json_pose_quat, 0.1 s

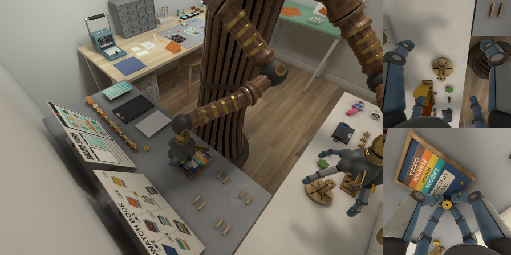R 485 -291 40, -1 0 -100, 54 -84 0, 32, tips 0 -26 179, 26 0 178, 0 26 178, -26 -1 178. L 661 284 213, 0 0 -100, 0 -100 0, 195, tips 0 110 179, 110 0 179, 0 -110 179, -110 0 179. Base. Camera 927 -275 859, -62 3 -78, 1 100 3
{"right": {"position": [0.485, -0.291, 0.040], "rotation": [0.000, 0.959, 0.284, -0.003], "gripper": 0.032, "thumb": [0.000, -0.026, 0.179], "index": [0.026, 0.000, 0.178], "middle": [0.000, 0.026, 0.178], "ring": [-0.026, -0.001, 0.178]}, "left": {"position": [0.661, 0.284, 0.213], "rotation": [0.001, 1.000, 0.000, -0.001], "gripper": 0.195, "thumb": [0.000, 0.110, 0.179], "index": [0.110, 0.000, 0.179], "middle": [0.000, -0.110, 0.179], "ring": [-0.110, 0.000, 0.179]}, "base": [0.000, 0.000, 0.000]}

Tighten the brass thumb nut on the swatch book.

{"right": {"rotation": [-0.002, 0.887, 0.462, -0.001], "gripper": 0.023, "thumb": [0.000, -0.021, 0.179], "index": [0.019, 0.000, 0.178], "middle": [0.000, 0.019, 0.178], "ring": [-0.019, 0.000, 0.178]}, "left": {"position": [0.661, 0.285, 0.213], "rotation": [0.000, 1.000, 0.000, 0.000]}}
